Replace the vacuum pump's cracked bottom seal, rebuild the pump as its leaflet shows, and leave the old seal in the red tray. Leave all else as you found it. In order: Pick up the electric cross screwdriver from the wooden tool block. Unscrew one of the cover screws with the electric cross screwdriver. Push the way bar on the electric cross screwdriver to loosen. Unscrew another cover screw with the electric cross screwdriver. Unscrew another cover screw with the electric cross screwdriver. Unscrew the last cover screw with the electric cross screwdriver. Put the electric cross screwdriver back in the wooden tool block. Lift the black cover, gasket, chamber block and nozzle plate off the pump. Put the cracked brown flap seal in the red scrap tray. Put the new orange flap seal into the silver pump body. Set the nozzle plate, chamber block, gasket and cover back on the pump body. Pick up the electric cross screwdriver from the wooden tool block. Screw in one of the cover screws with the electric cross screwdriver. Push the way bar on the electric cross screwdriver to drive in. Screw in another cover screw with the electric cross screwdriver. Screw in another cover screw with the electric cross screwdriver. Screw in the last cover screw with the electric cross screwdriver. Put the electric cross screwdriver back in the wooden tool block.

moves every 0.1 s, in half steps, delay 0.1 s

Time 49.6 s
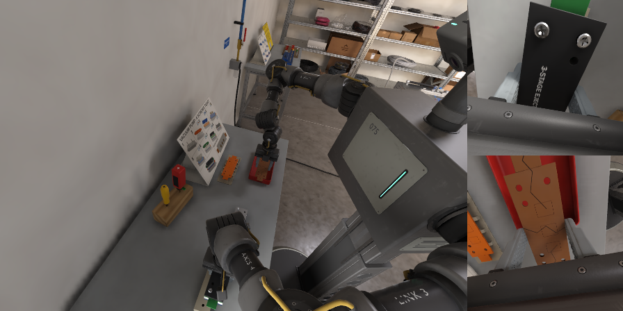C544 R561697437500600500596500472055e564594488 L511687303500600500404500528056e530588254

R534534600
R526536578
R516542551
R508548523
R503550510
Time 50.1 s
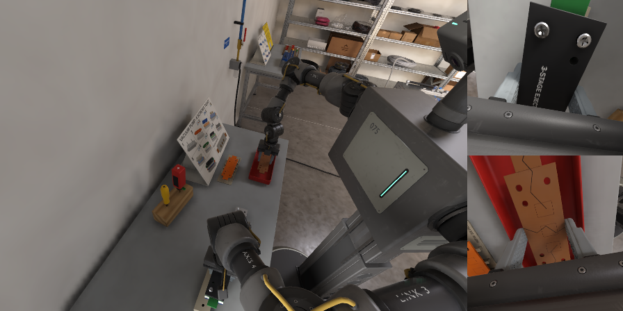C544 R567706456500600500596500472055e584592498 L511686304500600500404500528056e530588254

R502546502
R502538500500502500512
R502524498
hold
hold
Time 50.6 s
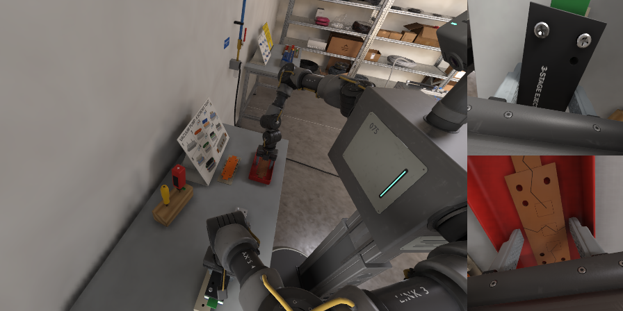C544 R567716457500600500596500471066e581598496 L511687304500600500404500528056e530588254

R500498500
hold
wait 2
R502482500
R500460500
R494434500
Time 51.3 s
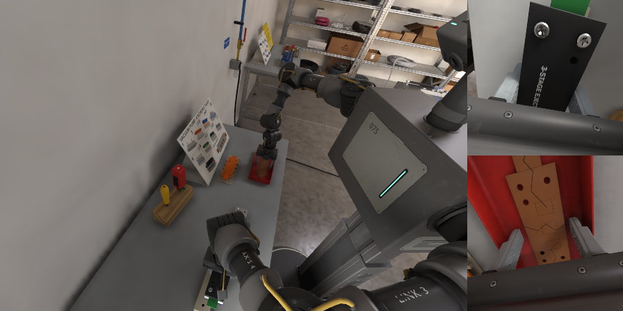C544 R567714457500600500596500471067e582597496 L511687304500600500404500528056e530588254

R484422499500500500505
R454436498
R420460498
R398478498500498500500
R392486499
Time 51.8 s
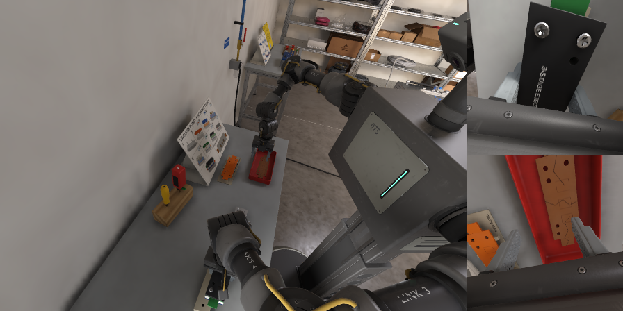C544 R556700457500600500596500471072e583591498 L511686303500600500404500528056e530588254

R394490498e431498469
R394490498e429496466
R402490498e435498465
R411492497e443502466
R432494497e458502473
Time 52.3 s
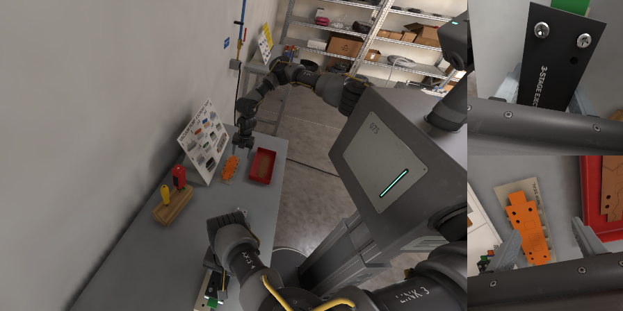C544 R530698456500600500596500472072e567590490 L511687303500600500404500528056e530588254

R454494500e472498482
R478496502
R494498500
hold
hold
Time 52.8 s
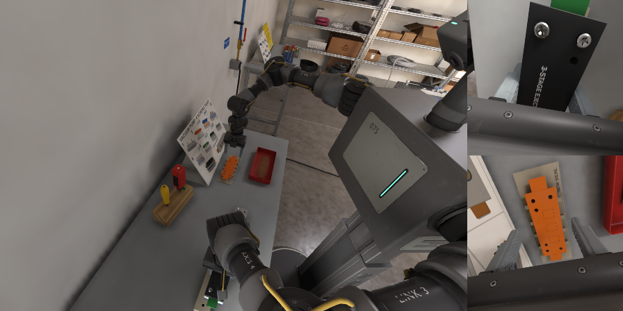C544 R521697456500600500596500472072e560590486 L511687303500600500404500528056e530588254

hold
R497516486
R494532472
R491546465
R489550465
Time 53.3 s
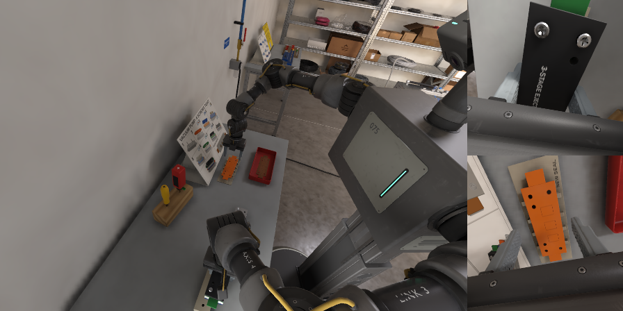C544 R520701452500600500596500472072e558592484 L511687304500600500404500528056e530588254

R492548477
R497544486
R502538496
R502532500500500500495
R502520502
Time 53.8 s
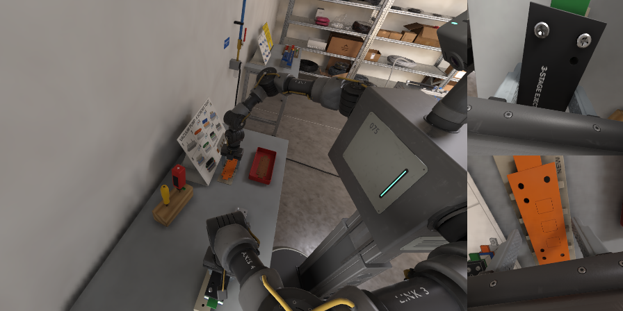C544 R519712448500600500596500472072e553600478 L511687303500600500404500528056e530588254

R500510500
hold
R502500500500500502495
hold
R502498502500500500495
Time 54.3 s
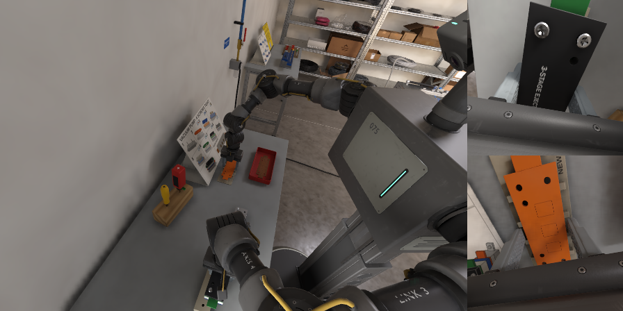C544 R519715448500600500596500472062e553602477 L511687303500600500404500528056e530588254

hold
R500498500500500500495
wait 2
R502500500
R502500500500500500495
R502496500
R502480500
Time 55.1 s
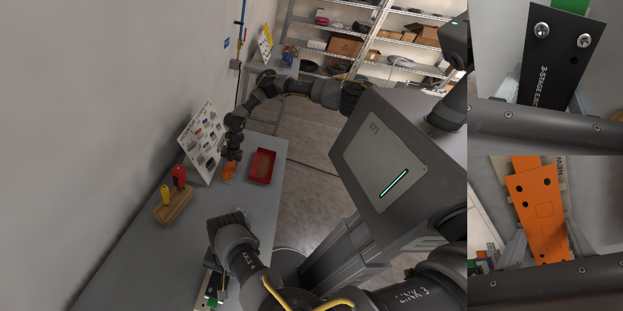C544 R519714448500600500596500472055e553602477 L511687303500600500404500528056e530588254

R502458500e501468512
R502434494e505458518
R503416486e505452518
R503414466e499454510
R507426443
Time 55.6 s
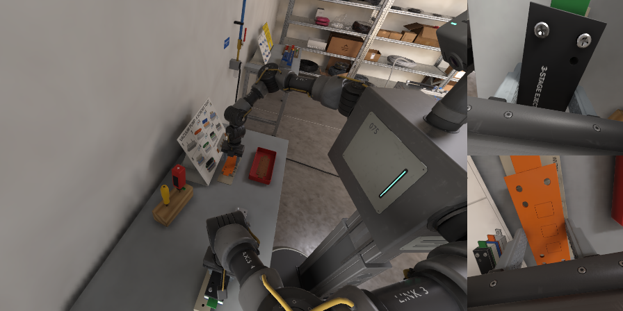C544 R519703447500600500596501472055e554595480 L511687304500600500404500528056e530588254

R509450417
R510470397
R511488385
R513496383
R513500385e440514423
